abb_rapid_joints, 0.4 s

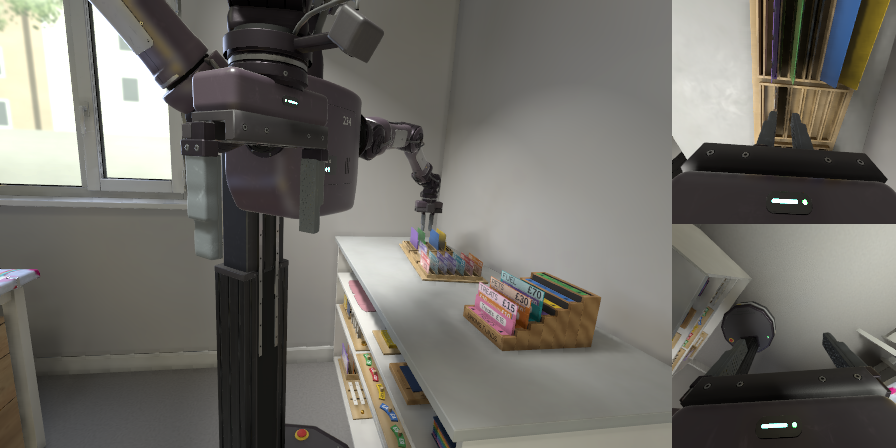R joints 17 135 -8 130 -68 41 127, 318 -382 1135, 0 0 -100, 0 -100 0, 110. L joints -18 99 -85 38 26 58 -125, 83 841 917, 0 -1 -100, 85 53 -1, 20. Torso joints 760. Base. Camera 523 -589 1198, -53 83 -19, 84 55 4
T_ROB_R: MoveAbsJ [17.4,135.4,-8.5,129.7,-68.2,40.5,127.1], vmax, fine, tool0;
T_ROB_R: g_MoveTo 110.0;
T_ROB_L: MoveAbsJ [-17.9,99.1,-85.1,38.3,25.7,58.5,-125.2], vmax, fine, tool0;
T_ROB_L: g_MoveTo 20.0;
Set_torso [759.9];
Set_base [0.0,0.0,0.0];

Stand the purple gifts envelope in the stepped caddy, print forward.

T_ROB_R: MoveAbsJ [17.3,135.4,-8.5,129.7,-68.2,40.5,127.0], vmax, fine, tool0;
T_ROB_L: MoveAbsJ [-16.9,96.7,-85.6,34.9,25.2,59.4,-125.6], vmax, fine, tool0;
Set_base [-0.1,0.1,0.0];
